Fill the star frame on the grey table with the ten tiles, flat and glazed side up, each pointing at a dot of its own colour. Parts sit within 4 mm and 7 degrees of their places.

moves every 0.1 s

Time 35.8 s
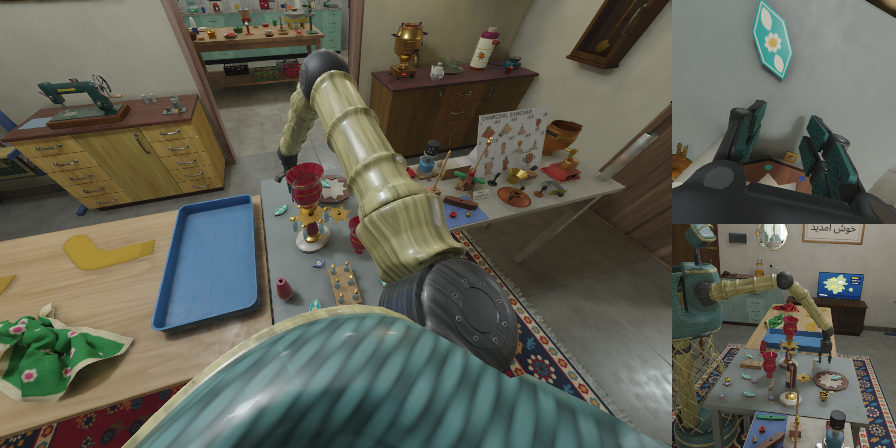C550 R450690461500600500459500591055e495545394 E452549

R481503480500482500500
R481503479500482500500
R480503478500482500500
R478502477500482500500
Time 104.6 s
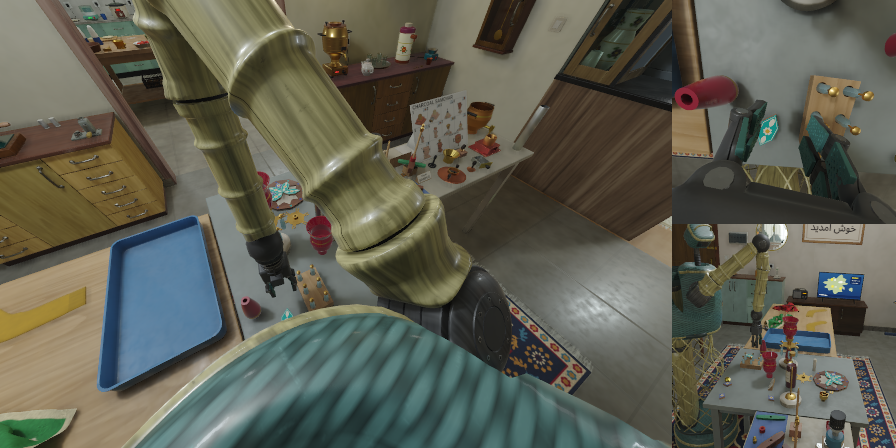C550 R458672327500600501595499530055e456496339 E452549

R498537459499510500500e480542522
R500534463500509501500e484543524
R503531467500507501500
R505525475499505501500
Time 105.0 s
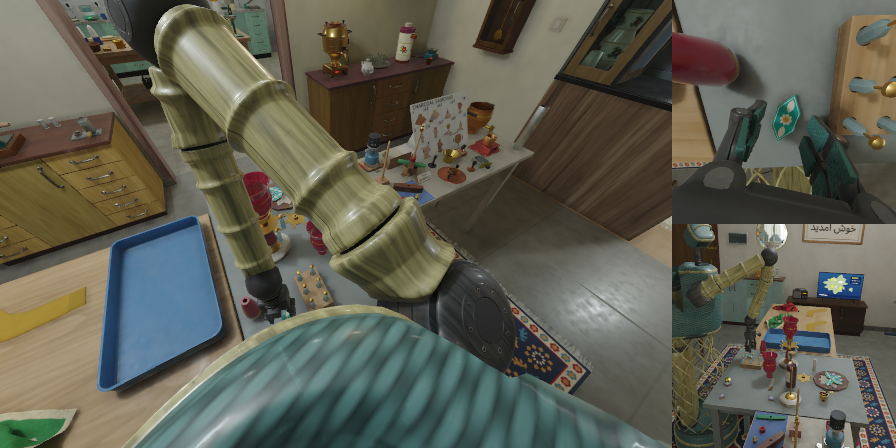C550 R458686311500600501599499517055e446517348 E452549

R506519482
R504513491500501500500
R501509497
R500505500
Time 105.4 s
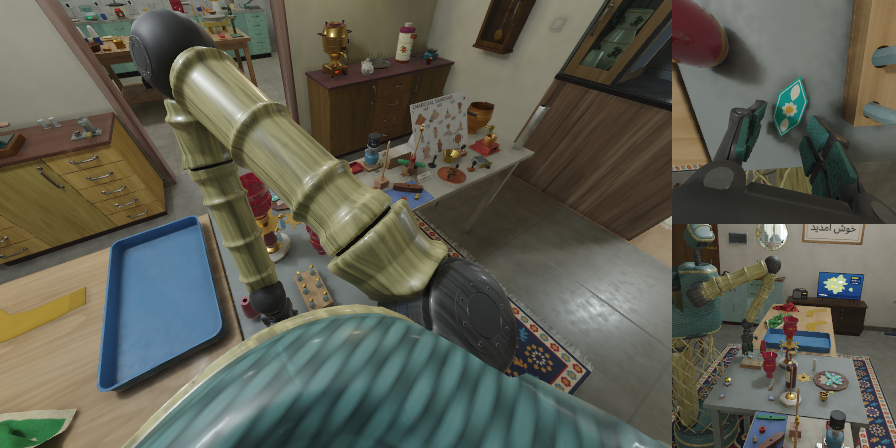C550 R460693307500600500599500514055e443526352 E452549

R500502500
hold
hold
R501507500
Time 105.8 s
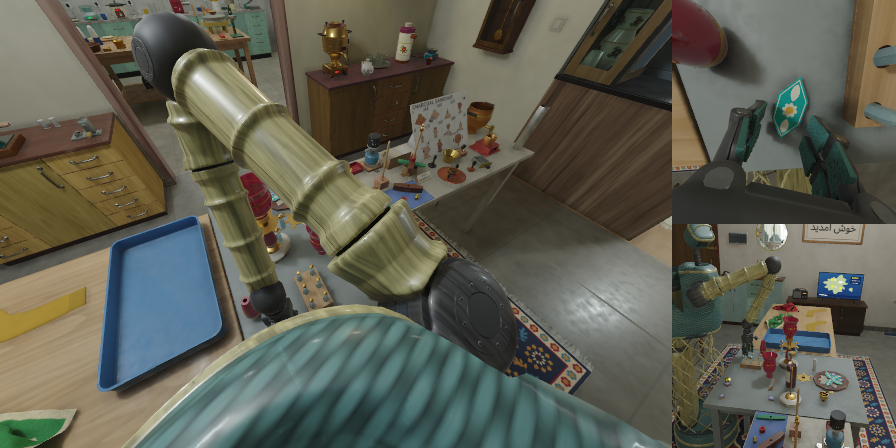C550 R460693307500600500599500514055e443527352 E452549

R502512501
R502512501
R501508501
R500504500
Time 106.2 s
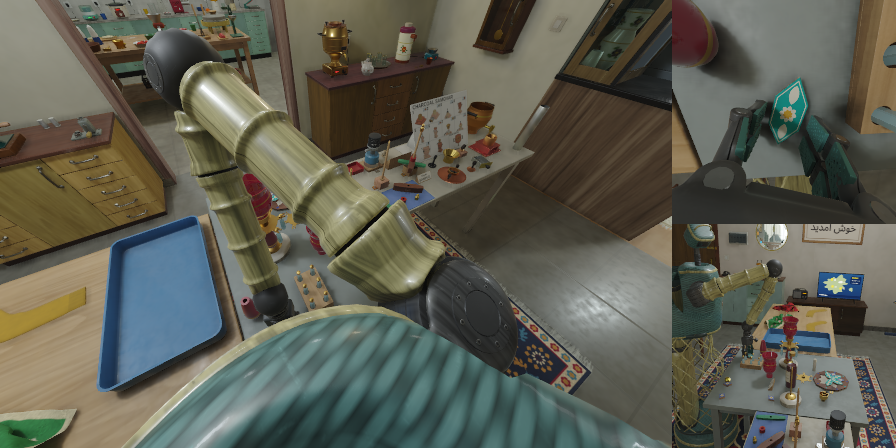C550 R460697307500600500599500514055e443532354 E452549

hold
hold
hold
hold
